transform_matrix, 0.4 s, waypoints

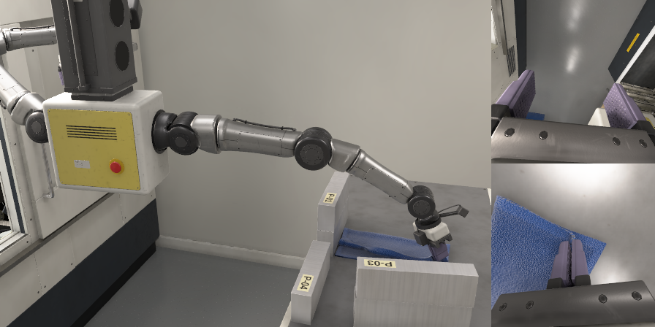R 45 -972 1294, 2 -39 -92, -86 -48 19, 3. L 368 316 1688, 0 0 -100, 0 -100 0, 94. Camera -1297 -765 2082, 90 24 -37, 25 -97 -3
right matrix: 0.516 -0.857 0.015 0.045 -0.786 -0.480 -0.389 -0.972 0.340 0.189 -0.921 1.294; gripper: 0.003
left matrix: 1.000 0.001 0.001 0.368 0.001 -1.000 0.000 0.316 0.001 0.000 -1.000 1.688; gripper: 0.094

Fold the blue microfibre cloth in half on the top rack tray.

right matrix: 0.517 -0.856 0.015 0.045 -0.786 -0.481 -0.389 -0.972 0.340 0.189 -0.921 1.294; gripper: 0.040
left matrix: 1.000 0.001 0.000 0.368 0.001 -1.000 0.000 0.316 0.000 0.000 -1.000 1.688
